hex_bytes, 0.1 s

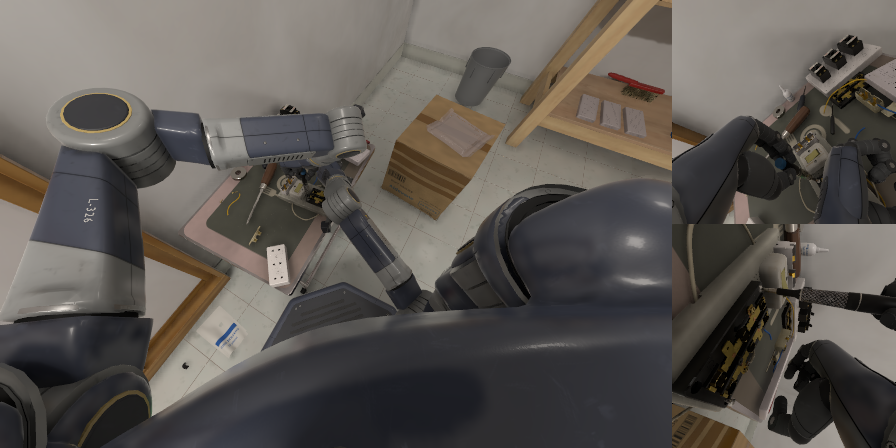R 17 559 449, 48 59 65, -80 0 60, 13, tips 18 27 106, 18 67 108, 7 44 74, -10 40 66, -21 39 59. L -83 471 374, -4 100 2, 85 5 -53, 5, tips 15 -37 124, 24 -55 125, 6 -58 125, -10 -43 56, -22 -42 51. Camera 1083, 0 90 44, 100 0 0

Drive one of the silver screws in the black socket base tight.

800800800800800800DC88008008008008008008008008008008008008008008008008028077FC814838FFF800800800800800800800800800800800800800800800
